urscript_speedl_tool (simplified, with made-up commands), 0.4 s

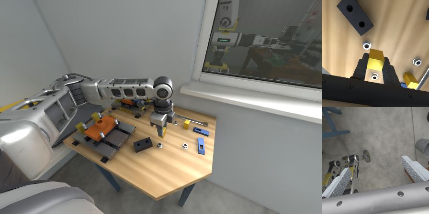R 477 252 -60, 0 100 0, 87 0 -50, 110. L 7 372 310, 0 100 0, 44 0 90, 29. Base. Camera 457, 0 61 79, 100 0 0

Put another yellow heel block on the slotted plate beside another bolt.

right: speedl(in_tool([0.000, 0.000, 0.000, 0.00, 0.00, 0.00]), a=5)
right: rq_move(0)
left: speedl(in_tool([0.183, -0.134, -0.026, -0.01, 0.00, -0.01]), a=5)
left: rq_move(255)
set_base([0.000, 0.000, 0.000])
